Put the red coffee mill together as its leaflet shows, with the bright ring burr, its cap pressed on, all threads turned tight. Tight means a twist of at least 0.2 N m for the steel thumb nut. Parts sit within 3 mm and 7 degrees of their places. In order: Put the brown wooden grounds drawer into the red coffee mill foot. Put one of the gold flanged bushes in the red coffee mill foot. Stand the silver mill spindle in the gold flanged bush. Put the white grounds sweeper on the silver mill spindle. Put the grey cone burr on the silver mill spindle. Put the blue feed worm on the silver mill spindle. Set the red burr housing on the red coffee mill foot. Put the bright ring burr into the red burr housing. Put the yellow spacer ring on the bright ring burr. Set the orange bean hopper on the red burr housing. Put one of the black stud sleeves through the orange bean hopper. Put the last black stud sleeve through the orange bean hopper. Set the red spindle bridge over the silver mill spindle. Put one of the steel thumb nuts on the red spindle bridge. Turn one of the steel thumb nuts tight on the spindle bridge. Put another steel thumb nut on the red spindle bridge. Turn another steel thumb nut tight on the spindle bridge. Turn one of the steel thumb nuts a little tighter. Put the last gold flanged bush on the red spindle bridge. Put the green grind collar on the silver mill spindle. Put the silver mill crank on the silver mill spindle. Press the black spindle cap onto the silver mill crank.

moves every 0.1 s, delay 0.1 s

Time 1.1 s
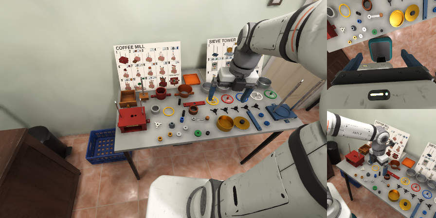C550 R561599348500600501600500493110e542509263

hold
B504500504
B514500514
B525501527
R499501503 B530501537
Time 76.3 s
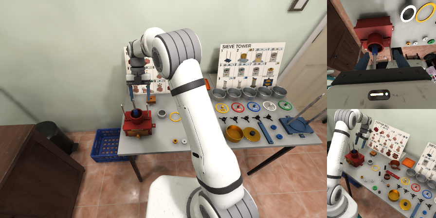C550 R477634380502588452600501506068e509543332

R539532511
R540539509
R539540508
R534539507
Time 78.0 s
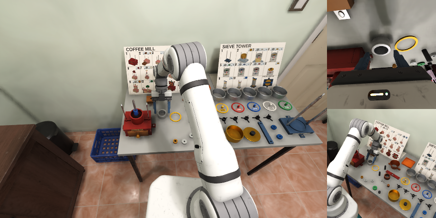C550 R499669386502588452600501506068e517558346

hold
R500499499501500500477
hold
R500500500500500500500
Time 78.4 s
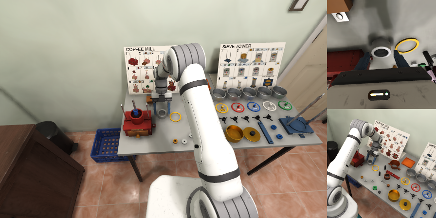C550 R499669386502588453600501506056e517558346

hold
hold
hold
R498492499
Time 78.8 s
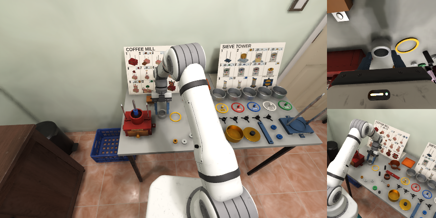C550 R499669386502588453600501506056e517558346

R497482498
R494468497
R492458496
R490451496
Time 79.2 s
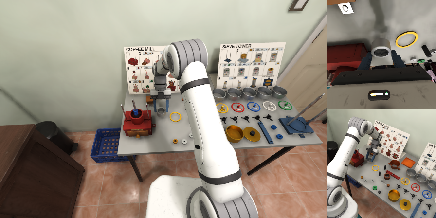C550 R496659385502588453600501506056e517552342

R490447494
R490445494
R490445494
R489446494
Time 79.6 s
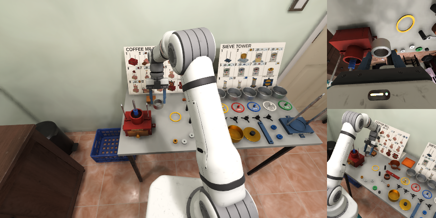C550 R492635382502588453600501506056e517541333

R487446493
R484448491
R479451489
R472458484
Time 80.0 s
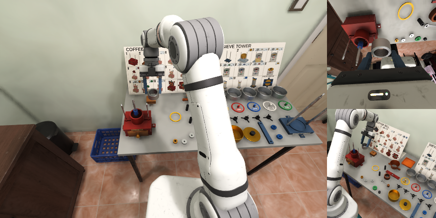C550 R486617378502588453600501506056e517534325

R466465481
R463480479
R465492481
R472501485
